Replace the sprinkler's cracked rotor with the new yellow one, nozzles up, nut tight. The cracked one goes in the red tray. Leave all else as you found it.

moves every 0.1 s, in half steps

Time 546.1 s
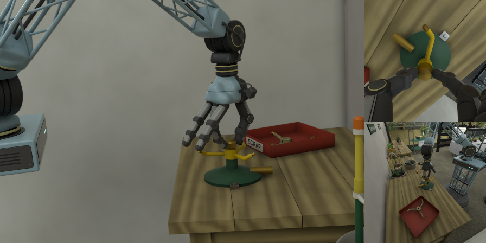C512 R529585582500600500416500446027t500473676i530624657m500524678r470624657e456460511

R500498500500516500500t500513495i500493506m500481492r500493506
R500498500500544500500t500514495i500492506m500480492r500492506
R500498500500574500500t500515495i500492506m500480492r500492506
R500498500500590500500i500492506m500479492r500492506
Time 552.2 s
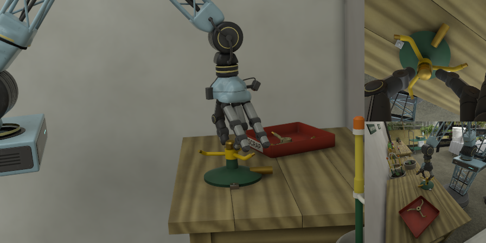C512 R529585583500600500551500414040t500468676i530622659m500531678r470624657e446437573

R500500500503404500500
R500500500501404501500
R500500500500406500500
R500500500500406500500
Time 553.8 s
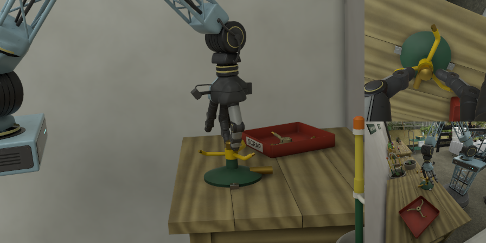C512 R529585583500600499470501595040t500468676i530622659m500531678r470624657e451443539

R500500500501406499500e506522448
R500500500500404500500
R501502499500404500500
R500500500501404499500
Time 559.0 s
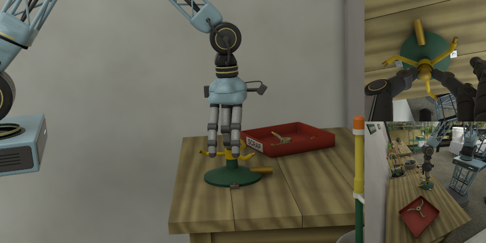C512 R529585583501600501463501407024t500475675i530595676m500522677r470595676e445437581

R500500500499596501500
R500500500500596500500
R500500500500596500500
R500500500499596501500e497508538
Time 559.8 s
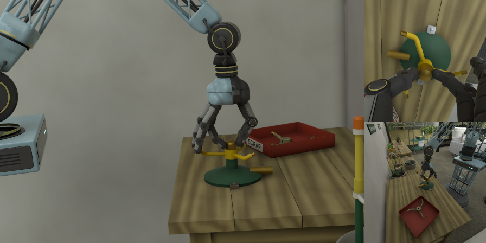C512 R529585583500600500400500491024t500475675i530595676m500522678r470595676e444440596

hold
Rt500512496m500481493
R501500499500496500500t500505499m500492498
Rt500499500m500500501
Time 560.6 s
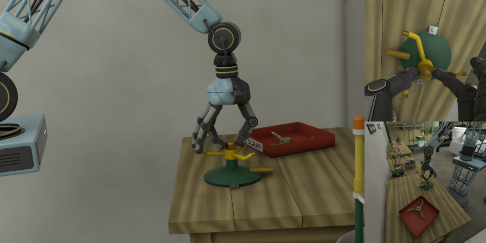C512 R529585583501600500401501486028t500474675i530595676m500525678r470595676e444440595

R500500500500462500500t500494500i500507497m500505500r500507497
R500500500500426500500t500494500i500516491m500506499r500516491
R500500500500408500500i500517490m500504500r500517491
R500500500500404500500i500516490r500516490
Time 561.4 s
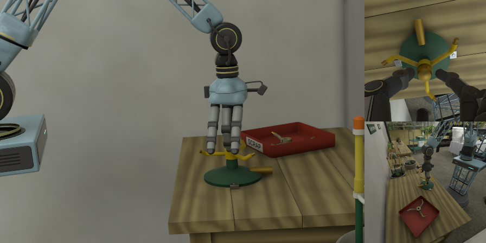C512 R529585583500600500475500403040t500467675i530622659m500531678r470623659e445437582

R500500500501404499500e504496455
R500500500501404499500
R500500500500406500500
R499500501500406500500
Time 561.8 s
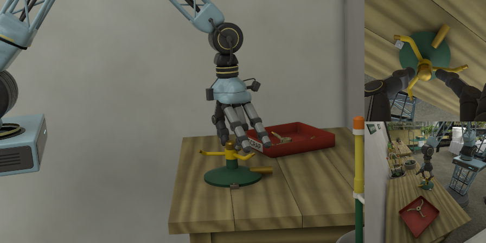C512 R529586583500600500552500415040t500467675i530624657m500531678r470625657e446437573

R500500500501404501500
R500500497501404501500
R500500500500404500500
R499498501501404499500
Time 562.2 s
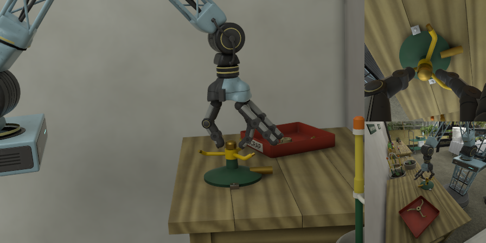C512 R529586583500600500596500471040t500467675i530624657m500531678r470624657e448437566

R499498499501404499500e506504453
R500500497500404500500
R500500500501402501500
R500500503501402501500
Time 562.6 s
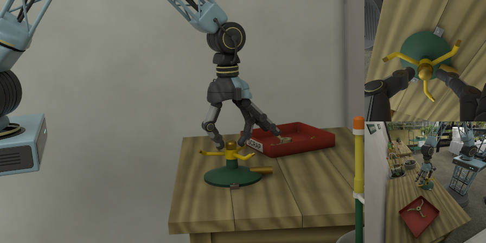C512 R529585583499600500591501542040t500467675i530624657m500531678r470624657e449438556

R500500500501400499500
R500500500501400499500
R500500500500400500500
R501500499500400500500
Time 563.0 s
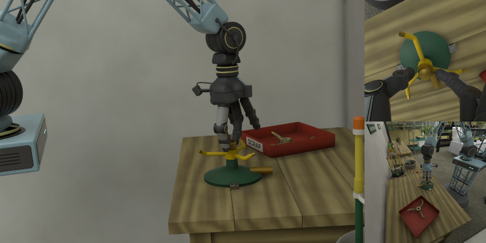C512 R529585583500600499546501589040t500467675i530624657m500531678r470624657e450440548

R500500500501402499500e507518449
R499500499501404499500
R499500499500404500500
R501500501500404500500
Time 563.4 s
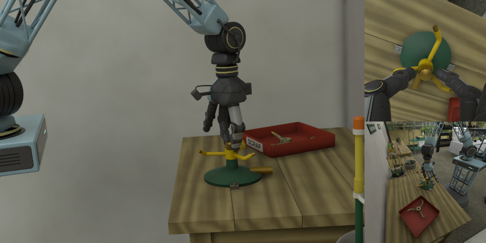C512 R529586583500600499466501594040t500467675i530624657m500531678r470624657e451444538

R501500501500404500500
R499500499501404499500
R499500499501406499500
R500500500500406500500
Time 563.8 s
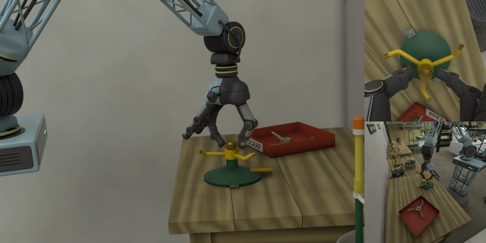C512 R529586582501600500413501549040t500467675i530624657m500531678r470624657e453448528

R501500501500404500500e512534448
R500502500500404500500
R499500499501404499500
R500500500501406499500
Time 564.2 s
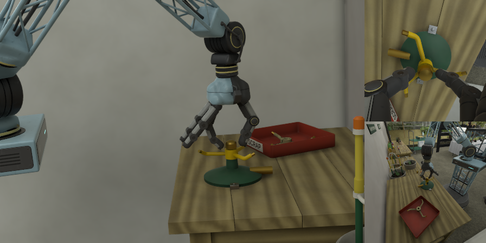C512 R529586583501600500402501479040t500467675i530624657m500531678r470624657e455456517

R500500500501408499500
R500500500500432500500
R500500500500470500500
hold
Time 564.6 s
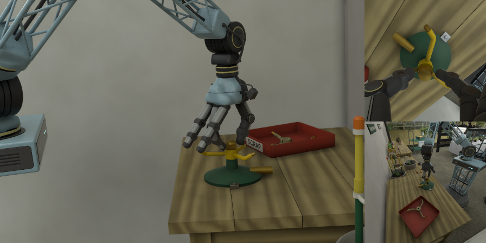C512 R529586582500600500418501443040t500467675i530624657m500531678r470624657e456461511

hold
hold
Rt500503500m500496500
R500500500500504500500t500506500m500492500
Rt500509501m500495500
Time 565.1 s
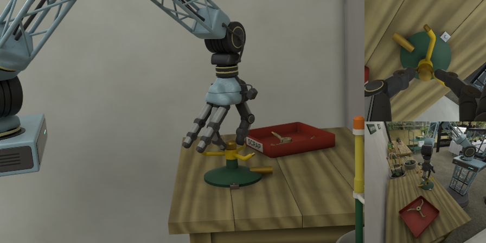C512 R529586582500600500417501444034t500470675i530624657m500527678r470624657e456461511

R499500501500504500500t500504501m500495500
R499498501500508500500t500504500m500495500
R500498500500516500500t500503499m500495499
R500500500500544500500t500509497i500497503m500487495r500497503e498486516
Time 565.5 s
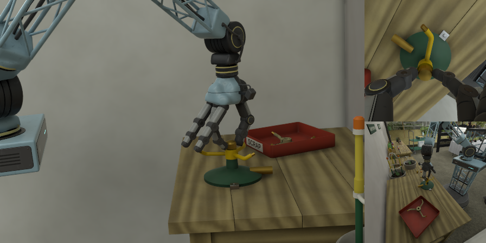C512 R529586582500600500414501448027t500473676i530624657m500524679r470624657e456460512

R500500500500574500500t500514494i500493506m500479491r500493506
R499500501499590501500t500515494i500491508m500477490r500491507
R499500501499594501500t500515495i500492506m500476491r500490508
R501498501500596500500i500491506m500477491r500493505
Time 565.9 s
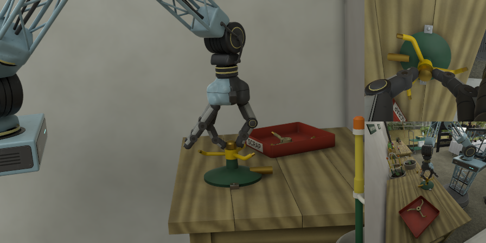C512 R529586582500600500400500509024t500475675i530615665m500522678r470612667e455453520

R501498501500596500500i500494504r500497502
R501500501499596501500r500498501e493476545
R501498501499596501500i500502499r500497502
R501500501500596500500r500496502
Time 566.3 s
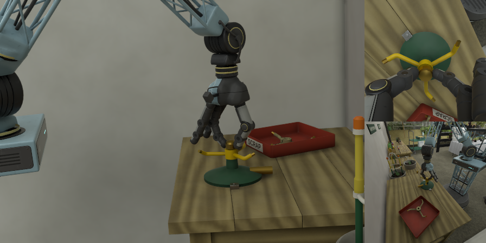C512 R529586582500600499431501573024t500476675i530604673m500523678r470608670e453447531

R501500501500596500500
R503498500500596500500r500497502
R503500500500596500500r500495503
R503500500499596501500
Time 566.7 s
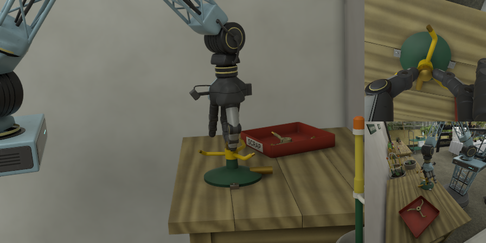C512 R529586583500600500496500600024t500476675i530607671m500523678r470604673e451443541

R503500500499598501500r500498501e497488538
R504500499500600500500
R504500499500600500500r500499500
R504500499499600501500
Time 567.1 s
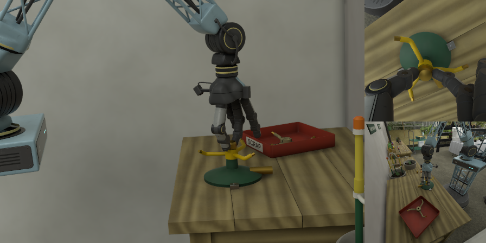C512 R529586583500600500564500577024t500476675i530607671m500523678r470601674e450440550

R503500497499600501500
R503500497500602500500r500497501
R502500496500600500500
R502500496499598501500r500496501
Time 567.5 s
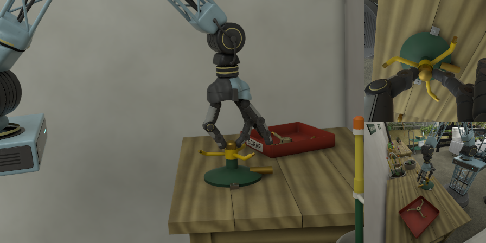C512 R529586583499600501599501512024t500475676i530607671m500522678r470597675e448438559

R502500496499596501500
R502500496497596500500e495496532
R502500496497596500500
R499500496500596500500
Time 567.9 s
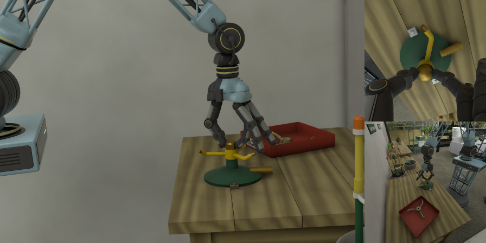C512 R529586583499600500587501451024t500475676i530607671m500522678r470595676e447437567

R499500496500596500500
R499500496499596501500
R500500497499596501500
R499500499499596501500
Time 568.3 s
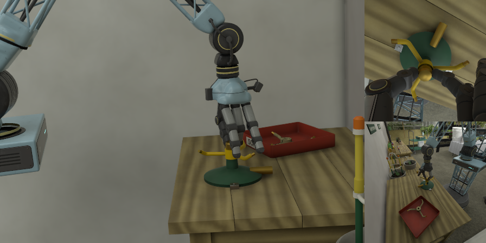C512 R529586583500600501525501403024t500475676i530607671m500522678r470595676e446437575

R497500497499596501500
R499500499499596501500
R499500499499596499500
R499500499499596499500e495504535
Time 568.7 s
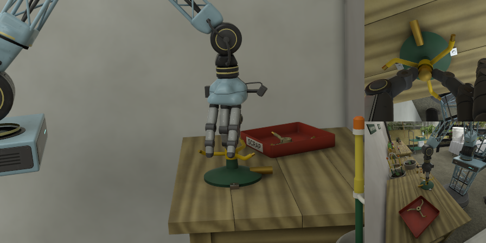C512 R529586583500600501455501411024t500475676i530607671m500522678r470595676e445437584

R499500499499596501500
R499500499499596501500
R500500500499596501500
R500500500500594500500
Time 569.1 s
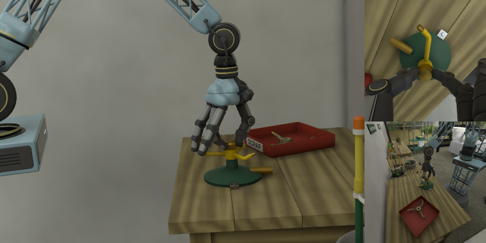C512 R529586583500600500411501454024t500475676i530607671m500522678r470595676e444439592

R500500500500564500500
hold
hold
R500500500500500500500
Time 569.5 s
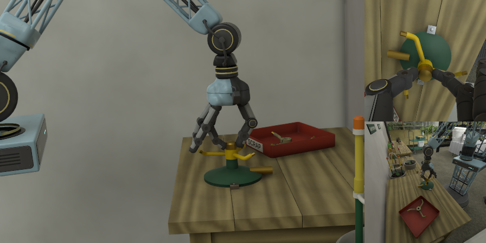C512 R529586583500600500400500490024t500475676i530607671m500522678r470595676e444440596

hold
Rt500513496m500480493r500500501
R500500500500498500500t500505498m500491497r500500501
R500500500500496500500t500499500m500500501r500499500
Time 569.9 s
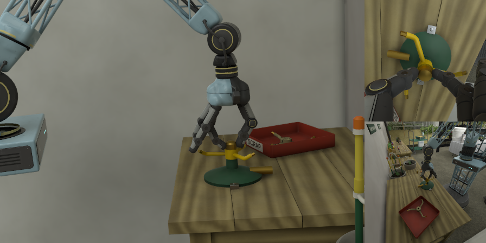C512 R529586583501600500400501491024t500475676i530607671m500522678r470596676e444440596

R500500500500496500500m500501500r500499500
R500500500500496500500r500500499
R500500500500494500500t500499500m500500499
R500500500500490500500t500498500i500501499m500502500r500503499
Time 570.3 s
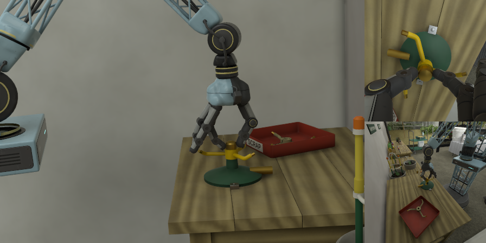C512 R529586583500600500401500487028t500473676i530607671m500525678r470594676e444440596

R500500500500462500500t500494500i500505497m500506500r500509496
R500500500500428500500t500493500i500507495m500506500r500515492
R500498500500408500500t500496500i500514489r500516490
R500498500500404500500r500516490
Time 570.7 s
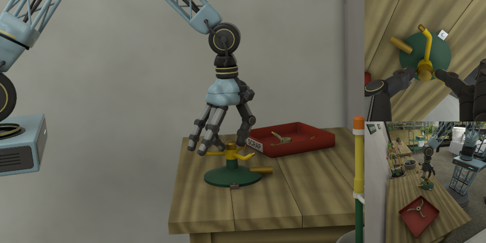C512 R529586583500600500417500444039t500468676i530612668m500530678r470608669e445439590

R500500500501404499500i500508494r500512492e504492452
R500500500501404499500r500509493
R500500500500404500500i500505496r500506495
R499500501500404500500i500505496
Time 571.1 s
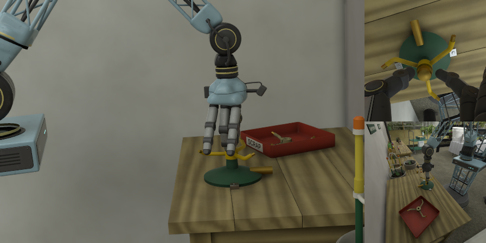C512 R529586583501600500466500406040t500467676i530618663m500531678r470621660e445437581

R500500500501404501500i500505495r500503498
R500498497503406500500i500505495
R500500500503406500500i500505496
R499500501500404500500
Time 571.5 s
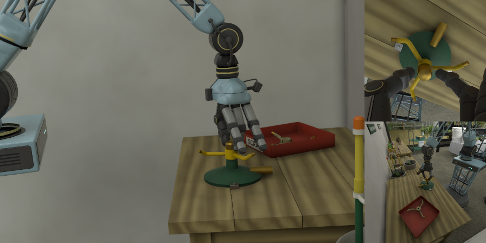C512 R529586583500600501544501410040t500467676i530621661m500531678r470624658e447437573

R500500500500416500500r500501499e505502462
R500498500500452500500i500501499
hold
R500500503
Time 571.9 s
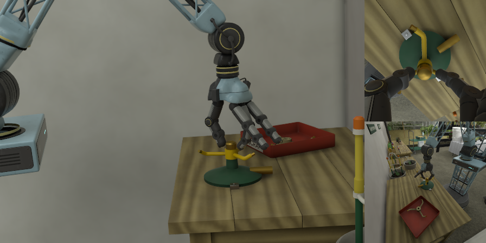C512 R529586583500600500576500435040t500467676i530625657m500531678r470623658e447437568

hold
hold
Rt500501500m500499500
R500500500500504500500t500505500m500496500
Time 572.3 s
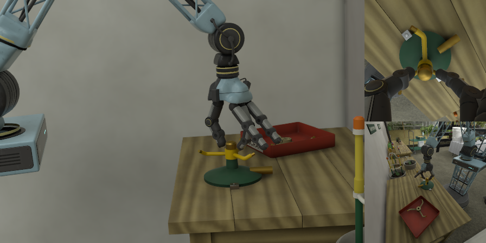C512 R529586583500600500575500434040t500468676i530625657m500531678r470623658e447437568

Rm500492500
R500498500500504500500t500505500m500495500
R500498500500508500500t500505500m500495500
R499500499500514500500t500505500m500495500
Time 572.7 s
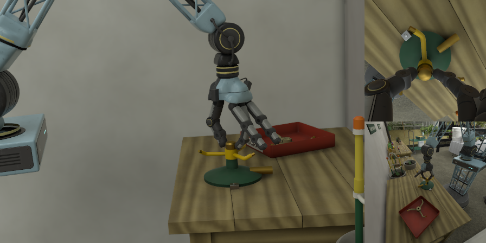C512 R529586583500600500572500431028t500473676i530625657m500524678r470623658e447437569

R499500499500540500500t500502499i500499501m500496499r500501499
R500500500500566500500t500507497i500496504m500489496r500498501
R501500501500578500500t500513495i500493506m500480492r500495504
R500500500500580500500t500515495i500492507m500478491r500492506
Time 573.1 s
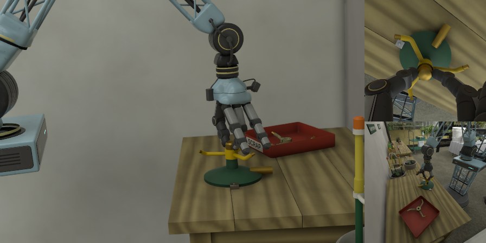C512 R529586583500600501538501408025t500474675i530621661m500522678r470618663e446437574

R500498500500582500500t500515495i500491507m500477491r500494505
R500498500500580500500i500493505r500496503
R501498499500576500500i500494504r500498501
R500498500499568501500i500495503
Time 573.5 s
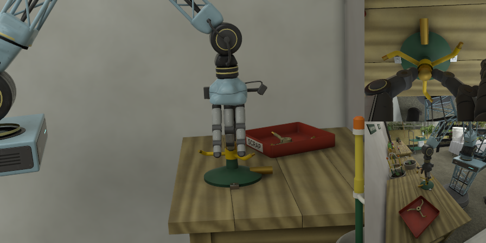C512 R529586583500600501480501402024t500475675i530610668m500522678r470610669e445437580

R500498500497556500500t500515495i500494504r500498501
R500498500499544499500i500494504r500495503e498500513
R500498500500524500500
Ri500498501r500495503
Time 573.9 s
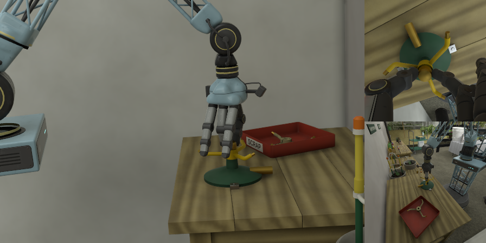C512 R529586583501600500451501413024t500475675i530605672m500522678r470606671e445437584

R496500501500502500500
hold
Ri500499500r500498501
Rt500519493m500472488r500499500
Rt500530486m500456475r500500499
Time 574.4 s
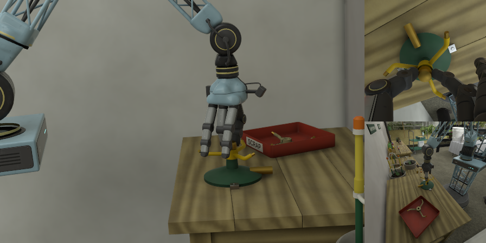C512 R530586583501600500449501414023t500475675i530602673m500521678r470601674e445437584

R496498501500504500500t500537480i500497501m500447465r500499500
R496498501501520501500t500537480i500496502r500496502
R494498503501538501500t500538481i500496502m500447465r500494503
R494498503499546501500t500537481i500496502
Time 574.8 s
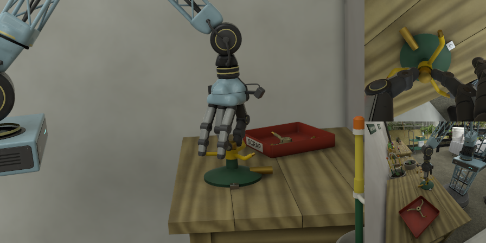C512 R530586582501600501434501425020t500477675i530598675m500520677r470597675e445438585

R491498505499546501500
R493498507500530500500
hold
hold
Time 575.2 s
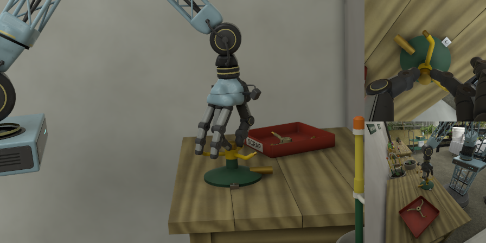C512 R530586581501600500422501438018t500478675i530596676m500519677r470596676e445438588

hold
R490498512501496501500t500519492m500471486
Rt500499500m500499500
R490496512m500500501
